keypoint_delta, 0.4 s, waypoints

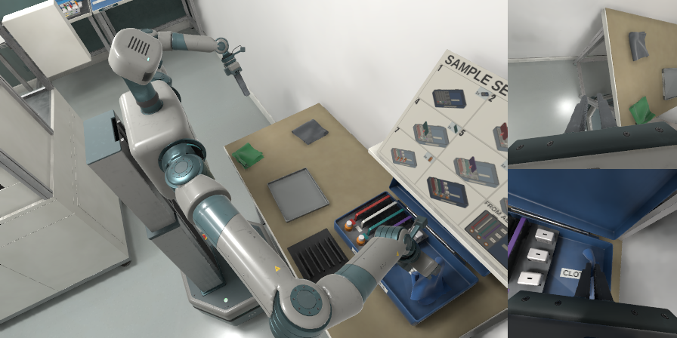R 362 972 336, 57 82 -1, 43 -31 -85, 8. L -214 961 1296, 30 90 -33, 37 -43 -83, 23. Base. Camera 1078, -14 77 63, 98 18 0

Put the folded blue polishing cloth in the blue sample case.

R491527519501499497497502505 L500500500500500500500500500
